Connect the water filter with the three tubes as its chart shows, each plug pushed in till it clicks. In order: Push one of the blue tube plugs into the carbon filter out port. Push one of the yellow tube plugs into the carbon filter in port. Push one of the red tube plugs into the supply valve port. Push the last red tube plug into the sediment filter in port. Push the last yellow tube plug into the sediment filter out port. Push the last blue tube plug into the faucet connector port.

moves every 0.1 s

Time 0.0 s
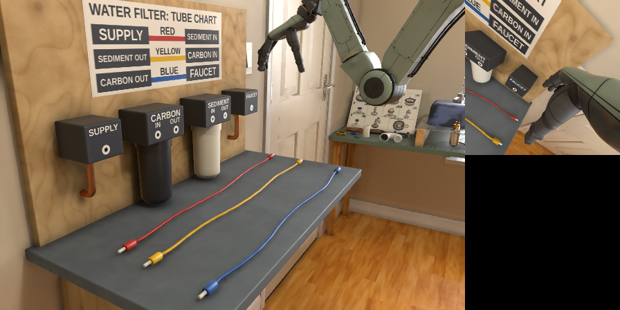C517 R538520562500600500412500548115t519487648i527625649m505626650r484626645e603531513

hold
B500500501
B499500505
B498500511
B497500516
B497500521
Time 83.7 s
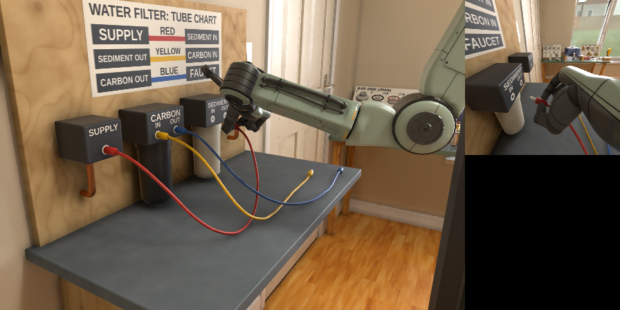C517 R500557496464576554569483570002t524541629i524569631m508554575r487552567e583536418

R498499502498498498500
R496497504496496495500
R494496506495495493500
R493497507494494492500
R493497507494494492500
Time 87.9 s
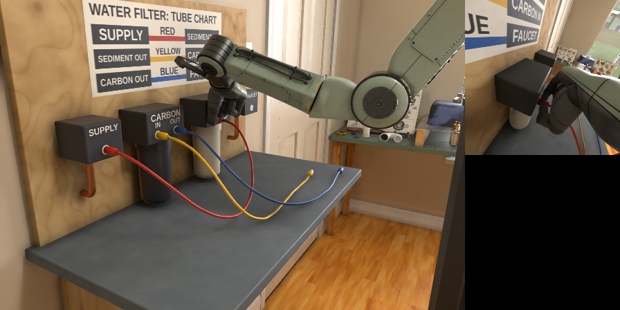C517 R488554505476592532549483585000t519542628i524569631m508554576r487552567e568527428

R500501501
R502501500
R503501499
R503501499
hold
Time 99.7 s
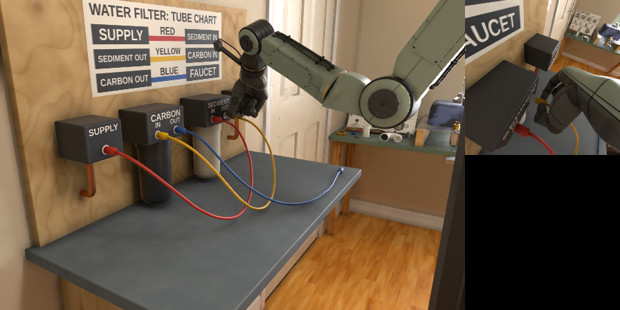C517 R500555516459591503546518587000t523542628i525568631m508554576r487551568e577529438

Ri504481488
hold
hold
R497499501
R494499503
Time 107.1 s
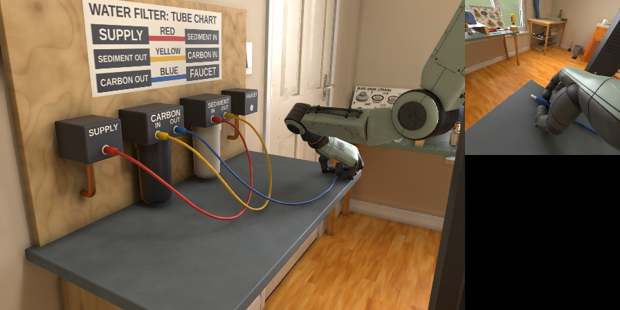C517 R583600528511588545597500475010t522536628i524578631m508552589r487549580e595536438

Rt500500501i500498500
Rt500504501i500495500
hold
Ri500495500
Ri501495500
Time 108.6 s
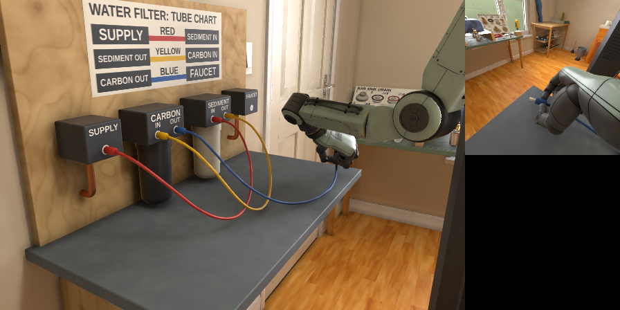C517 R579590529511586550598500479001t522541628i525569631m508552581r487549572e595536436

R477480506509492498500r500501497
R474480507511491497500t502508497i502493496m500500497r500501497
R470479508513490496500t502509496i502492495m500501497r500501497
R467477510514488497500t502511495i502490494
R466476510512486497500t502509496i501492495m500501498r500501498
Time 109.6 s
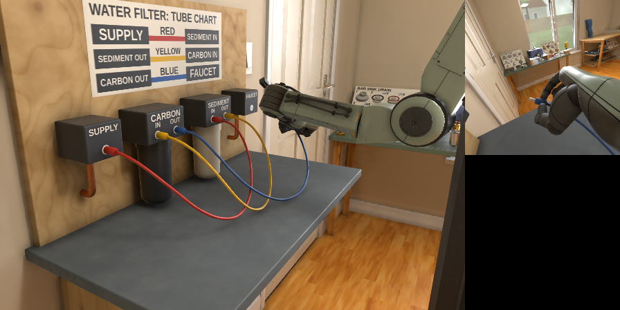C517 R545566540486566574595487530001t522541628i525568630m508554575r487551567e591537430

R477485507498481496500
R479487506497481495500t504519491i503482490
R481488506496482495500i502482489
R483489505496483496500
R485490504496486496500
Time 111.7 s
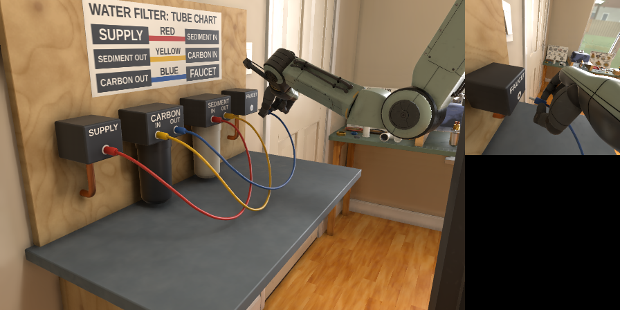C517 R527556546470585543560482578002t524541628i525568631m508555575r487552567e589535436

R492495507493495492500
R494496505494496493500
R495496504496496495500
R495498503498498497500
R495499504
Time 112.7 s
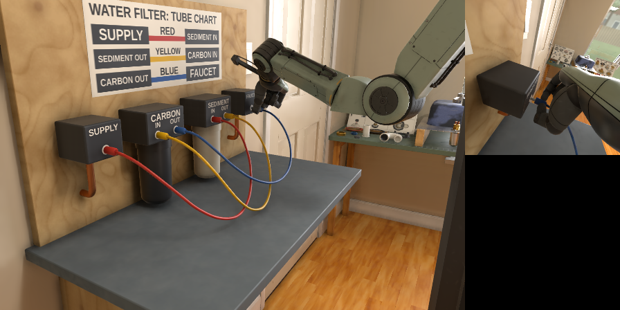C517 R522555550477591534553483583002t524541628i525568631m508555575r487552567e581529444

Rt502510496
Rt502512495i502489494
Rt502514494i502487492
Rt503516493i503485491
R499500501t503518490i504483489
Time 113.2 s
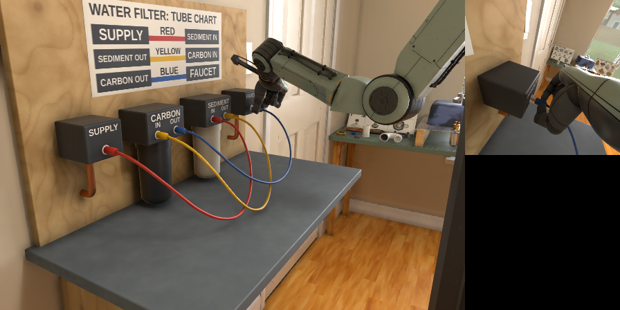C517 R521555550477591534553483583001t523541629i524568631m508555575r487552567e581529444

R497500502t503519490i504482489
R495500504
R493500505
R491500505
R491500505
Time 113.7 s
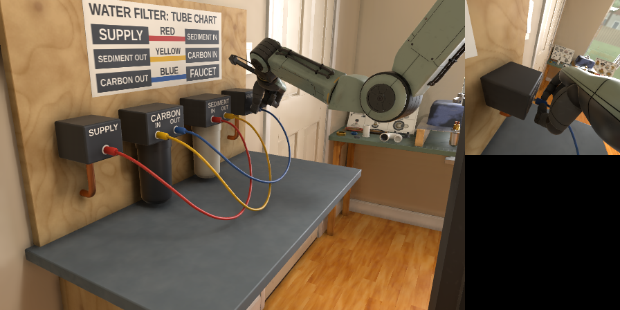C517 R520554551477591534554483583001t522541628i524568631m508555575r487552567e580528445

R489500505
R488500505
R489501506
R490501506t504518490
R492501505
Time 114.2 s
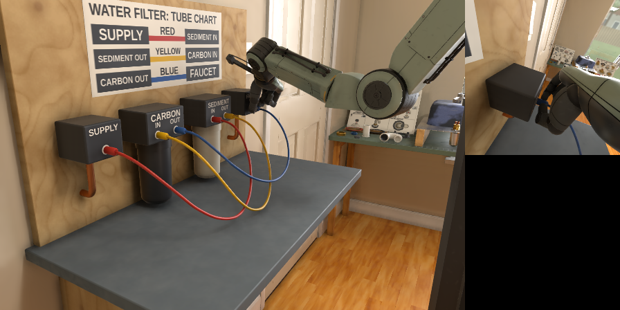C517 R518554552477591534554483583001t521541628i524568631m508555575r487552567e578527446

hold
hold
hold
R495501503
R497501501
R499501501
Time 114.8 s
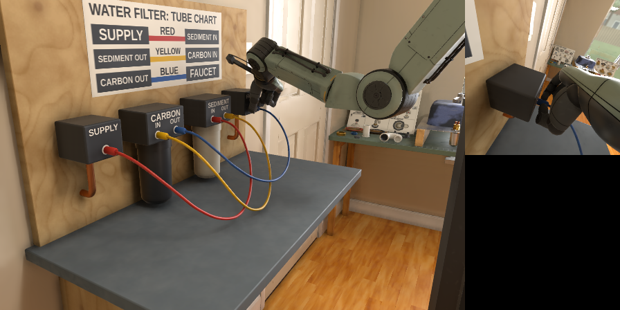C517 R518554552476591534554483583001t520541628i524568631m508555575r487552567e578527446

R501501500
R501501499
R502501499
Rt503515493i503485491
Rt502511495i502489494m500500499r500500499
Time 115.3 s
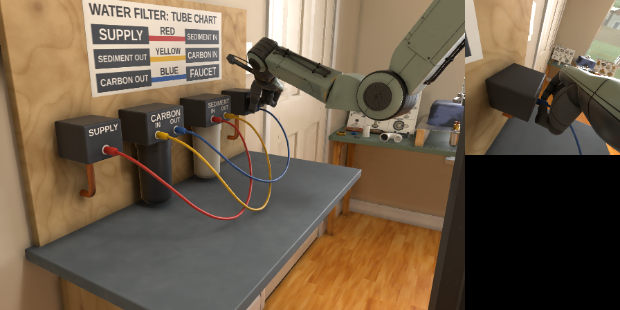C517 R518554552477591534553483583001t521541628i525568631m508555575r487552567e579527446

Rt502513494i502487492
Rt502515493i501485491
Rt502512494i502488493m500500501
R500501500t501504498i501496498
R498501501t499500500i498500500m500500501
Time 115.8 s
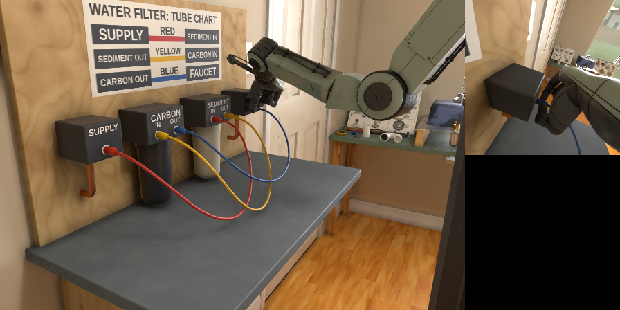C517 R518554552477591534553483583001t521541628i525568631m508555575r487552566e579527446

Rt500499500i500501500
Ri500501500m500500499
R499501501t501499500i500501500
R500499500t501497500i500503500
R504491497t501492500i499509499m500499504r500498504
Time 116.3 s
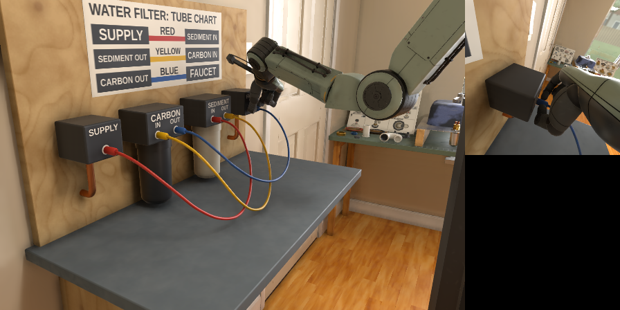C517 R518554552477591534553483583006t522538628i525571631m508555575r487552566e579527446

R510481493500500501500t501489501i498512499m500499507r500498506
R516473487502500505500t500489501i498512500r500498506
R521469482504500509500t500492501i498509500m500500507r500499507
R525468477505499512500t500497500m500500507r500499506
R526469475505499514500t500500499i499502500r500499506
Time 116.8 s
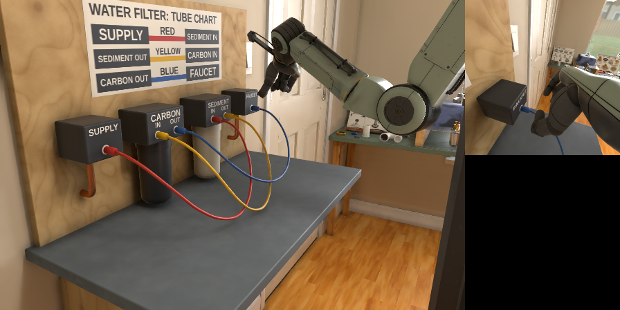C517 R528538543463584539555486582025t522525629i522586630m508553586r487549577e588533439

R526470474506500515500t500501500m500499504
R528471474505500516500t500501500
R529475476504501515500m500499502
R528482481502501513500
R523490487499502510500
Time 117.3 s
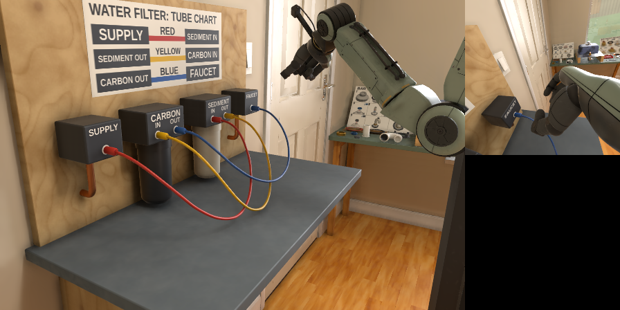C517 R542524530443569545559495581024t522527629i522586631m508552590r487549579e603540425

R519497493497502507500
R512501497
R504501499499501501500
hold
R500500500500500500500
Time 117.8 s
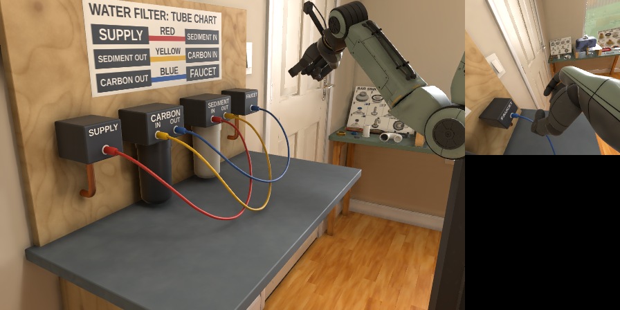C517 R546524529441567545560500580024t522527629i522586631m508552590r487549579e606541423

hold
hold
hold
hold
hold
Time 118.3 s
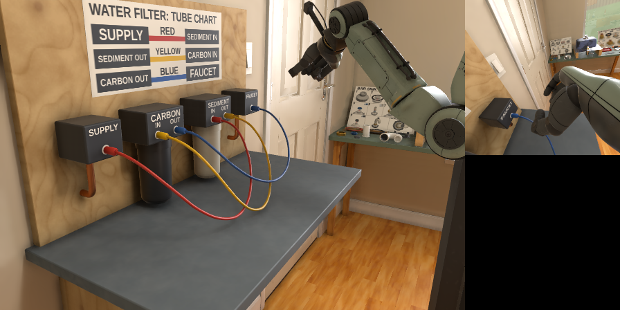C517 R546524529441567545560500580024t522527629i522586631m508552590r487549579e606541423

hold
hold
hold
hold
hold
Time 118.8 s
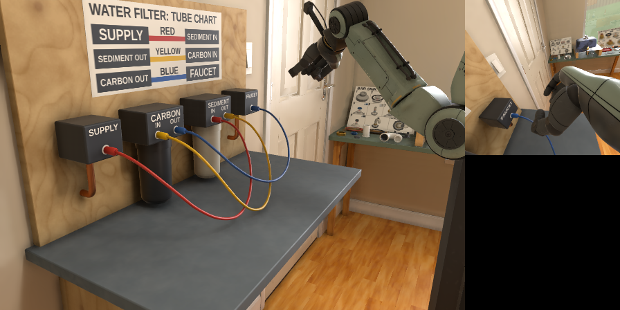C517 R546524529441567545560500580024t522527629i522586631m508552590r487549579e606541423

done
